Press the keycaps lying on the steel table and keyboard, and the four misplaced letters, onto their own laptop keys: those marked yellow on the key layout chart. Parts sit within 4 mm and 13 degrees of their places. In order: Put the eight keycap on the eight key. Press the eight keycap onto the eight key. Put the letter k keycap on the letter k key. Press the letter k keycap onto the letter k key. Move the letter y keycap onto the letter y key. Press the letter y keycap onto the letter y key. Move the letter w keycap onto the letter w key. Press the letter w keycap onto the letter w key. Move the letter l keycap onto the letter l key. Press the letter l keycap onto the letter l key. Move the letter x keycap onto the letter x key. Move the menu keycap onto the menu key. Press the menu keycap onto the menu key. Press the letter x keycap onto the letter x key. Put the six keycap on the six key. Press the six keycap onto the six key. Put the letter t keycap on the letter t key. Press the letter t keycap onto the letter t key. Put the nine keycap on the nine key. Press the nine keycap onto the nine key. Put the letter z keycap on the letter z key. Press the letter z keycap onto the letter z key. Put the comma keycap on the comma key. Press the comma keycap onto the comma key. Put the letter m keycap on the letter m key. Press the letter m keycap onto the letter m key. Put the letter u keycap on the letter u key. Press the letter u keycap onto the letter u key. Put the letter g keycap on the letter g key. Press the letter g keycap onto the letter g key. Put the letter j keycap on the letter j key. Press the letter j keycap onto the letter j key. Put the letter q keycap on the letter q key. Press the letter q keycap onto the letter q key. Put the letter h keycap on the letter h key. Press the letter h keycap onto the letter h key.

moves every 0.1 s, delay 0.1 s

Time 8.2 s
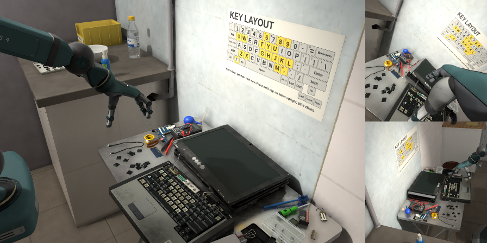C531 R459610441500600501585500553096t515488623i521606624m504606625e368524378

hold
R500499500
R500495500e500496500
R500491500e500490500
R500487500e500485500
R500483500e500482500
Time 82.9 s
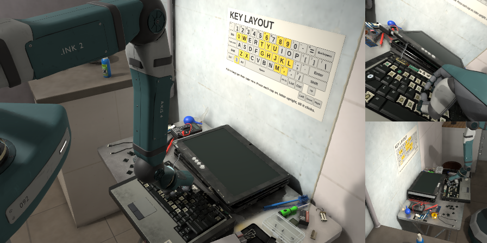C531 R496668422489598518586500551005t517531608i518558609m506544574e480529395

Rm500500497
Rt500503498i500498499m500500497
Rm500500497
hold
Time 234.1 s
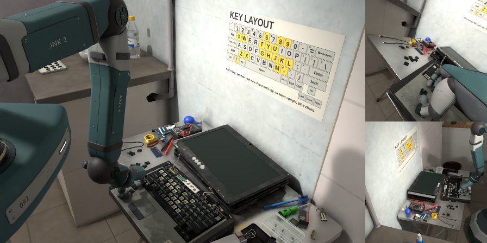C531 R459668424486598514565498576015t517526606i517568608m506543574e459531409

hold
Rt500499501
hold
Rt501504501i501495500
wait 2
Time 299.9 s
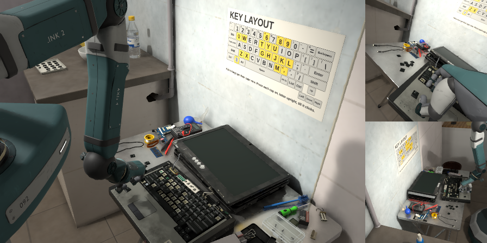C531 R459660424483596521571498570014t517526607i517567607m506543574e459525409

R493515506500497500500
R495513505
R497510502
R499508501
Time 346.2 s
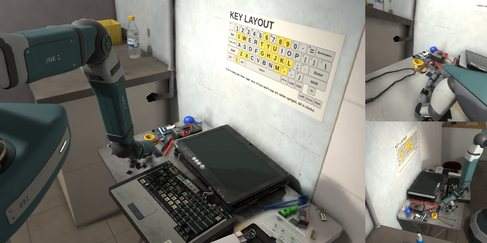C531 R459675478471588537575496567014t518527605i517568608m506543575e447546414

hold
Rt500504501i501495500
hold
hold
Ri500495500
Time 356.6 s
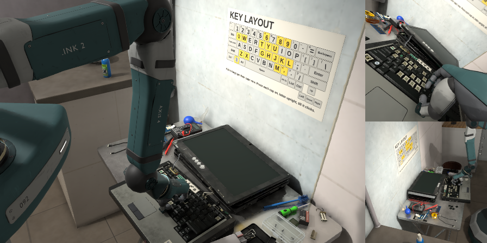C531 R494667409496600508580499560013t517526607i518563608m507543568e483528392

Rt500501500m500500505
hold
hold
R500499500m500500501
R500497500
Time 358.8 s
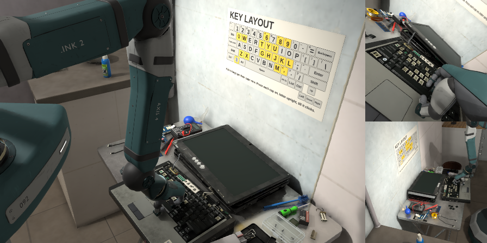C531 R489667406490599504580506559015t517526607i517567607m507543574e482526392

R500501500
hold
hold
R500499500
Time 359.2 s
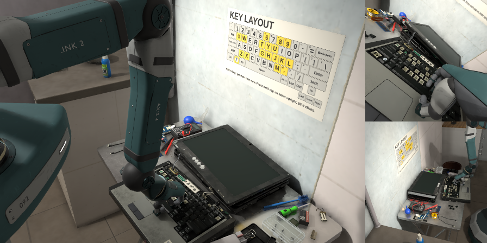C531 R489668406490599504580506560015t517526607i517568608m507543574e482527392

R500496500
R502494501
R504494501
R504496501
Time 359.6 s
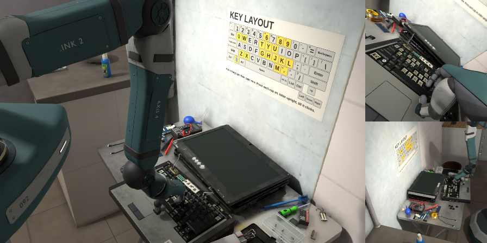C531 R490666406490599504580506559015t517526607i517568608m507543574e482525392

hold
hold
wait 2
R493494516501497500500
R486489534502493500500
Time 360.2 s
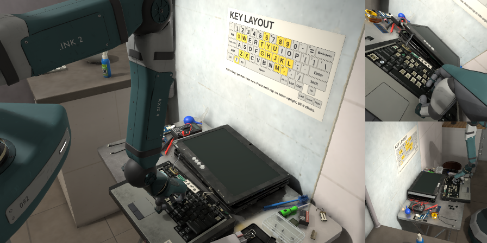C531 R491665406490599504580506559015t517526607i517568608m507543574e482524391

R483492542502491499500
R481498542502491500500
R481499543503492500500
R481499544503492500500
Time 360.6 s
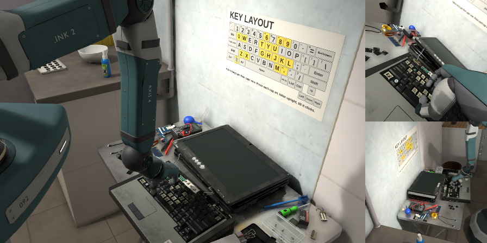C531 R484662423490599505572504569015t517526607i517568608m507543574e473521399

R480500544502492500500
R480500543503493501500
R481500543503494501500
R481502543503494500500
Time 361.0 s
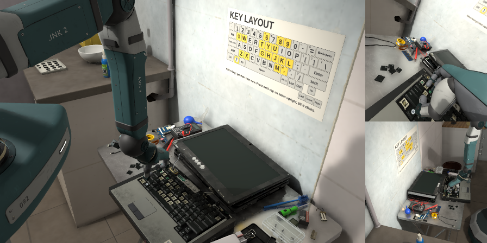C531 R476662442489599508564501577015t517526607i517568608m507543574e463523406

R482509541503494500500
R484515535502496501500
R490511521501498501500
R496504507501499500500
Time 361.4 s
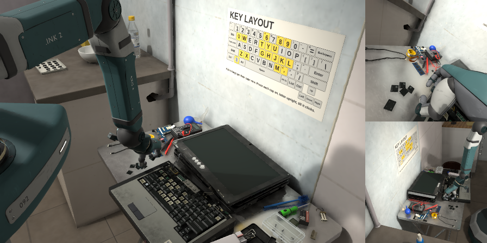C531 R469666459487599510557499582015t517526607i517568608m507543574e455529411

hold
hold
hold
hold
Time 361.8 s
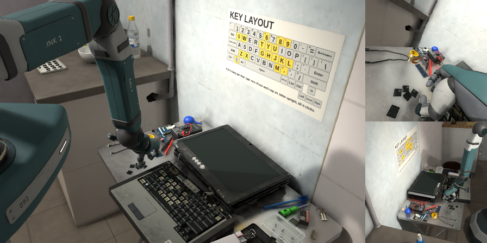C531 R468667461487599510557499582015t517526607i517568608m507543574e454530412

hold
R496506503499496498500
R492513506498493497500
R492515505498494497500
R494514503499495498500
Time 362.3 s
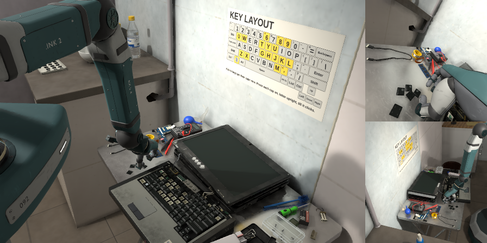C531 R466670462489599508552499585015t517526607i517568608m507543574e453533412

R497511502
R499507501
R500504500500500500500
hold
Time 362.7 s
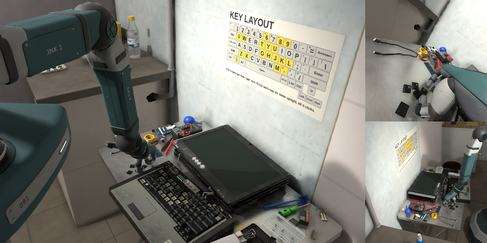C531 R465675463491599507549499587015t517526607i517568608m507543574e452538413

R500501499i500499499
hold
Rt500505500i500495500
hold
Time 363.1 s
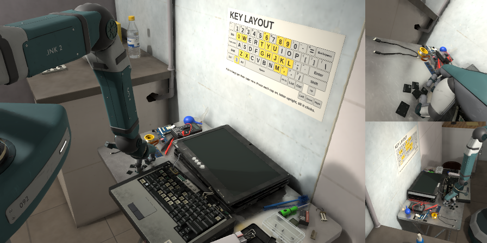C531 R465675463491599507548499587014t517526606i517568607m507543574e452538413

Ri500495500
R501501500i501495500
Ri501495500
Rt500501500i501495500
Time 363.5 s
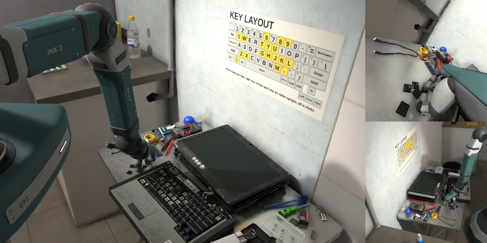C531 R465675463491599507548499587007t517531606i518562608m507543574e452538413

Ri500499500
Ri500498499m500500499
Rm500500497
hold
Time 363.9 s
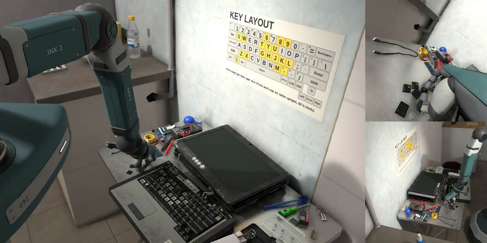C531 R465675463491599507549499587006t518531606i518560608m507543574e452538413

R500500499t500500499m500500497
R500497499
R500493499m500500498
R500484500t500502500i500497499
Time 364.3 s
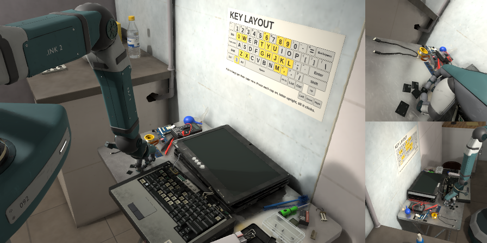C531 R465675463491599507549499587006t518531606i518560608m507543570e452538413

R500479500m500500498
R500485500
hold
hold
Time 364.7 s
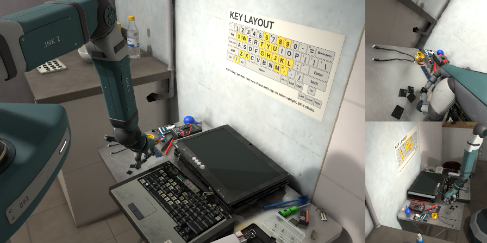C531 R465668463491599507549498587005t518531607i518560608m507543568e452531413

R500500500
R501498498
R508488488500503500500
R517479478500505500500
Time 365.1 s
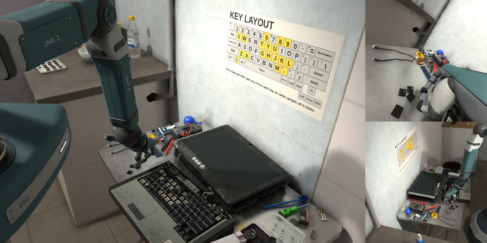C531 R466667462491599507549499587005t518531607i518560608m507543568e452531413

R523484469500507500500
R526495465500509500500
R528500463500510500500
R529500463500510500500
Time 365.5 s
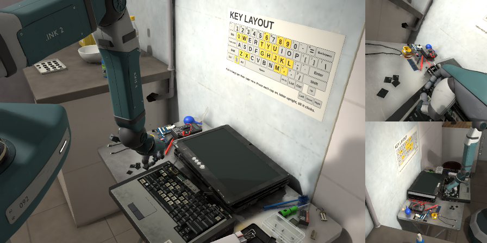C531 R476662449491599508559498581005t518531607i518560608m507543568e459523408

R529500462499510500500
R529500462499510500500
R529501463500510500500
R529502462500511500500
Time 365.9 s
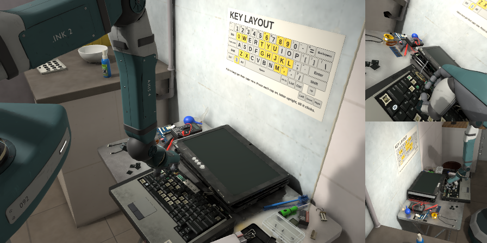C531 R488661433492599509571499571005t518531607i518560608m507543568e470522402

R528506463500511500500
R526510466500510500500
R517507478500506500500
hold
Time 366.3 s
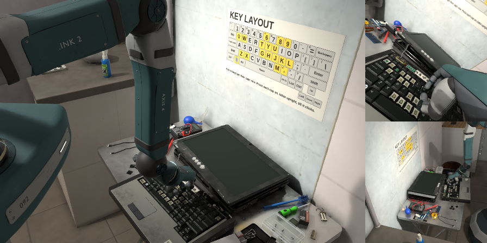C531 R499664418494599511581499559005t518531607i518560608m507543568e480524393

hold
R501500499
R501500499500500500500
hold
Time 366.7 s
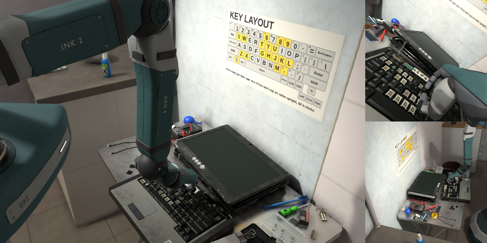C531 R499665417494599511581499558005t518531607i518560608m507543568e482525392

R500500500
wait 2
R500503500498497499500
R499506500497494497500
R499506500498496498500
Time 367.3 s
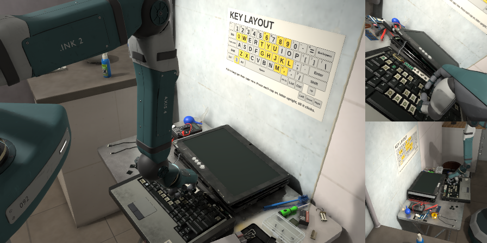C531 R500665417495599509580499560005t518531607i518560608m507543568e482525392

R500504500
R500502500
hold
hold
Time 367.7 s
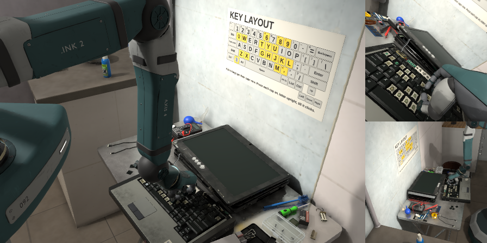C531 R499667417496600507578499563005t518531607i518560608m507543568e482527393

R499500499
hold
hold
hold
Rt500501499i500499499
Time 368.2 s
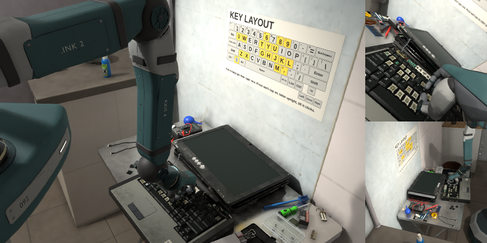C531 R499667417496600507578499563005t518531607i518560608m507543568e482527393

Rt500499500i500499500
Rt500497500i500502500
Rt500495501i500505500
Rt500495501i499508500m500500502
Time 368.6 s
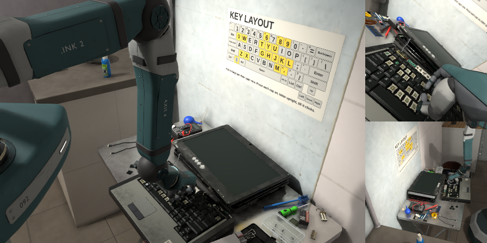C531 R499667417496600507578499563007t518530607i518561608m507543568e482527393

Rt499497500m500500504
Rm500500505
Rt500500499
Rt500500499i500500499m500500502
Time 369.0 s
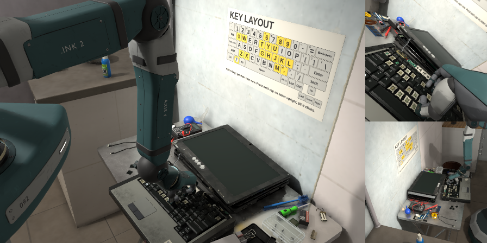C531 R499667417496600507578499563015t517526607i517568608m507543572e482527393

Rm500500501
R500499500
R500496500
R497494497498500502500m500500501
R492496493496500505500
